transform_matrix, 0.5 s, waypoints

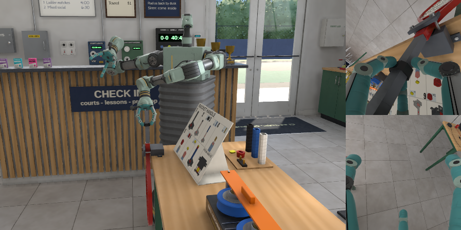R 391 -410 440, 81 7 -59, 3 -100 -8, 142, tips 0 -82 147, 71 41 147, -71 41 147. L 542 -26 164, 48 31 -82, -75 -34 -57, 35, tips 0 23 145, 20 -11 148, -25 -17 148. Base. Camera 1853 718 598, -88 -40 -25, -41 91 -1
right matrix: 0.591 0.034 0.806 0.391 -0.041 -0.997 0.072 -0.410 0.805 -0.076 -0.588 0.440; gripper: 0.142; thumb: 0.000 -0.082 0.147; index: 0.071 0.041 0.147; middle: -0.071 0.041 0.147
left matrix: 0.454 -0.747 0.485 0.542 -0.888 -0.338 0.311 -0.026 -0.068 -0.572 -0.818 0.164; gripper: 0.035; thumb: 0.000 0.023 0.145; index: 0.020 -0.011 0.148; middle: -0.025 -0.017 0.148
base: 0.000 0.000 0.000

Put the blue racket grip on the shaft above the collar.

right matrix: 0.590 0.034 0.807 0.391 -0.040 -0.997 0.072 -0.410 0.806 -0.075 -0.587 0.441
left matrix: 0.461 -0.744 0.484 0.539 -0.885 -0.344 0.314 -0.027 -0.067 -0.573 -0.817 0.083; gripper: 0.019; index: 0.011 -0.007 0.144; middle: -0.017 -0.010 0.144
